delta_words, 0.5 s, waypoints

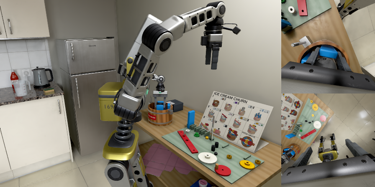R 292 137 825, 0 100 0, -13 0 -99, 110. L 138 556 1428, -3 98 -20, -99 -1 13, 54. Base. Camera 712, -1 30 95, 100 2 0

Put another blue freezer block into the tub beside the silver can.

R right 0 L down 17 close 10 B500500500
